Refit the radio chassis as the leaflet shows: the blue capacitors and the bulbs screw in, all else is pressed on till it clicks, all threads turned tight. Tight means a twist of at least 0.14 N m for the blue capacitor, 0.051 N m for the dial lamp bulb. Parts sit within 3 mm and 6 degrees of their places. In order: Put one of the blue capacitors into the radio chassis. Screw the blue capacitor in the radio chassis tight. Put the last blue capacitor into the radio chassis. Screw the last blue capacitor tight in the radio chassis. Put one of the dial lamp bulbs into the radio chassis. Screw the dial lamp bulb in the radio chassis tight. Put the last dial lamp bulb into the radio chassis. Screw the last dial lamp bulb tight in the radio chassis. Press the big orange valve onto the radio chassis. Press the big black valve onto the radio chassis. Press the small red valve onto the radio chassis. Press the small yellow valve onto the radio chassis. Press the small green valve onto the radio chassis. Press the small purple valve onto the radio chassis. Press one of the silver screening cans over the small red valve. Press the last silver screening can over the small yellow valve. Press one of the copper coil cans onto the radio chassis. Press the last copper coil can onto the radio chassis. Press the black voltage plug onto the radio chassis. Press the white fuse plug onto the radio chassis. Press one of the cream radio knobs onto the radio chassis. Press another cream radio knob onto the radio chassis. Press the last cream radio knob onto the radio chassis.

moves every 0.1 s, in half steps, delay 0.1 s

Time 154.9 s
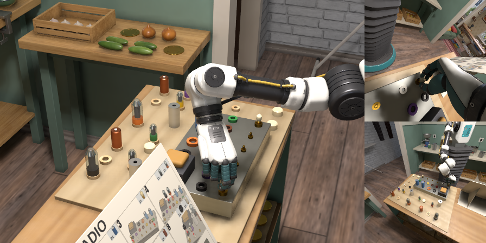C532 R524690501500600500531500405010t515534625i524559626m507558625r490540566l479539559e592641517

Rt501503499i500496499m500499499
Rt501509498i499493499m499497498r500500499l500500499
R503496499t501514496i498491498m499495497r500500497l500500497
Rt501514495i498491497m499494497l501500497
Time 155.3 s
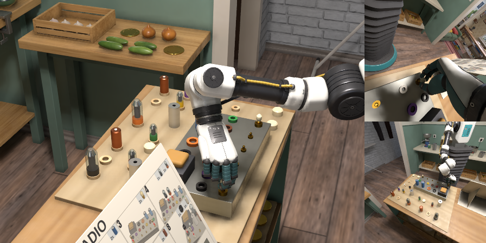C532 R524690501499600500533500406007t515535625i524558626m506556625r490540565l479539559e591641517

R503496499500506500500t501511496i498492497m500496498r500500497
R502496496500520500500r500500497l501501498
R503496499500544500500t502511497l500500498
R503496499500578500500r500500497l500500498
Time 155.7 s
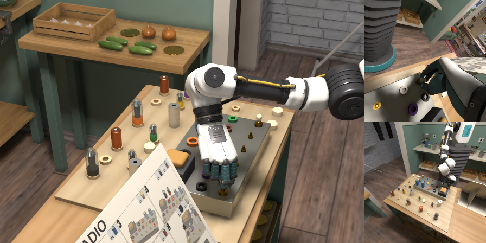C532 R524690501500600500525500403006t514535624i524557626m506555625r490540562l479540556e595643520

R503496499500604500500r500500497l500500498
R503496499500618500500t502513496i498491497m500495498l500501498
R502496496499620502500t502514495r500501498l500501498
R502496496499622502500t503515495m500494497r500501498
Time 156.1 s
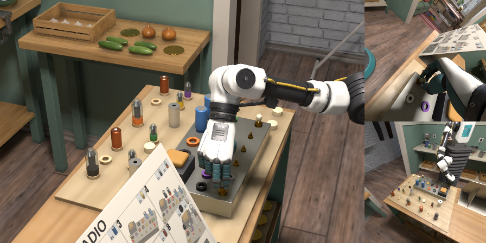C532 R525690502501600501458501409006t514536624i524558626m506556625r490540559l479540553e612653527

R500496496499622502500i498490497l500501499
R500496496500618500500i498491497r499501499l500501499
R500496496502616501500
R499496497502616501500
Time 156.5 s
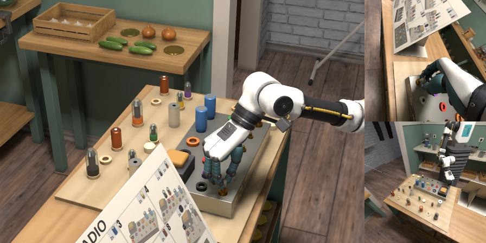C532 R525690502501600499409500458005t514536624i524557626m507555625r490541557l478541552e623660519

R499496497503618499500r500501499l500501499
R499496497503618499500
R497496496503620499500
R497496496503622499500
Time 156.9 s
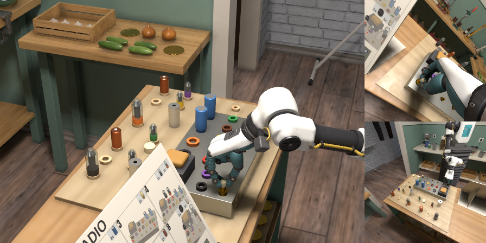C532 R525690502500600499410501543006t514535624i524557626m507555625r490542556l478542551e624661494

R497496496503622499500
R496496498501622498500
R498496499501616498500
R498494499501588498500
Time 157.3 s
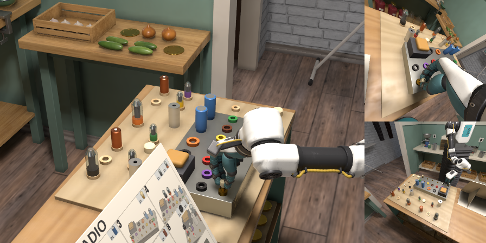C532 R525690501500600499460501592005t513535624i524556626m507555625r490542556l478542551e614656486

R498494499504556497500t503511497i499495498m500497499r500501500
R498496499501528498500t501503499i500498499m500499499r500501500
R498496499501508498500t500499500i500502500m500501500r500499500
R498496499500486500500t501497500i500504500m500503500r500499500
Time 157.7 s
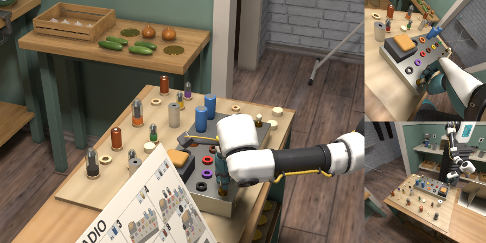C532 R525690501500600500504500600007t512534624i524556625m507556625r490543556l478542551e603649484

R499496497501462498500t501495500i500507500m500506500
R502498496499428497500t503495500i500507500m500507500r500499502l500499501
R504498497499398497500i500504500r500499506l500499504
R505498498500382500500t502500500r500499505l501498507
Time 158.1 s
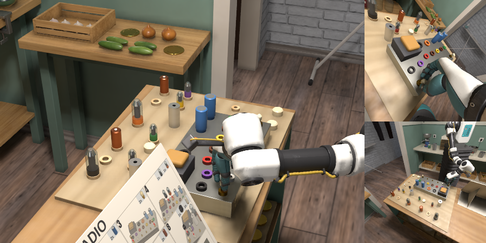C532 R524690501500600500481500598017t513529625i524562625m507562625r490542556l478542551e608652484

R504496500501378503500
R504496500501380503500r500500502l500499502
R503496499499380502500r500500502l500500502
R501498498500380500500r500500502
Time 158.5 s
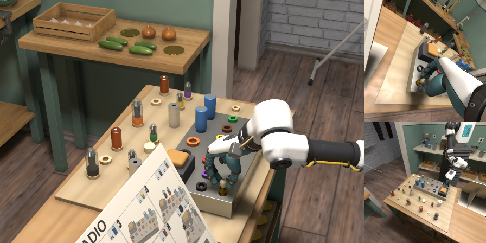C532 R525690501500600500412500547020t515529625i524564625m507564625r490540562l478540557e625661497

R501498498500382500500r500500502
R501498498500384500500r500500502
R502496496498384499500r500500502l500499501
R502496496498382499500r500500502
